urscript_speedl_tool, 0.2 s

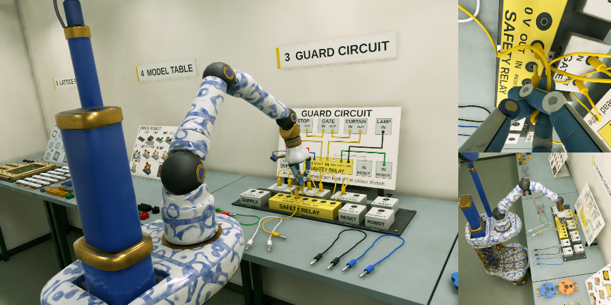R 226 468 1329, 20 98 1, 80 -16 57, 28, tips 0 17 136, -6 -23 134, 26 -1 130. Base. Camera 1322, -3 24 97, 99 12 0

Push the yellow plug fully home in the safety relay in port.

speedl(in_tool([-0.015, 0.001, 0.018, -0.02, -0.37, -0.06]), a=5)
rq_move(185)
set_thumb([0.000, 0.000, 0.000])
set_index([0.000, 0.000, 0.000])
set_middle([0.000, 0.000, 0.000])
set_base([0.000, 0.000, 0.00])
